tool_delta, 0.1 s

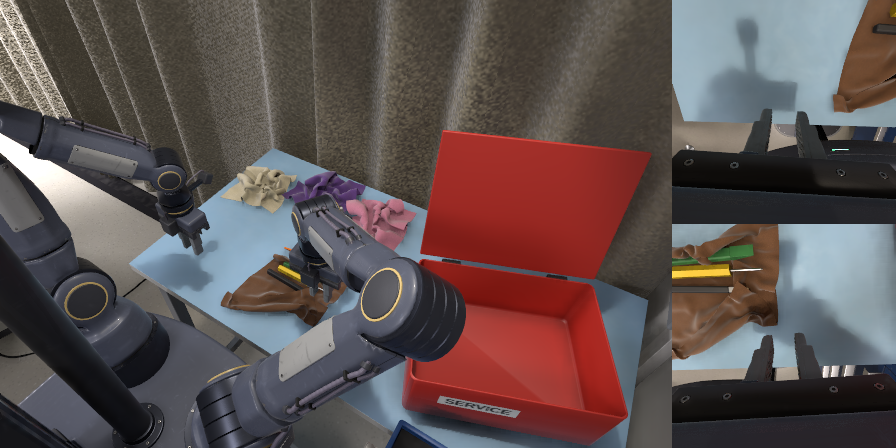R -32 743 521, 1 100 0, 87 -1 -49, 23. L -333 748 656, 0 100 -1, 81 0 -58, 26. Base. Camera 868, 0 72 70, 100 0 0

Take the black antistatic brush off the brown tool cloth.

R505499505500500485495 L511512503501501515500 B500500500
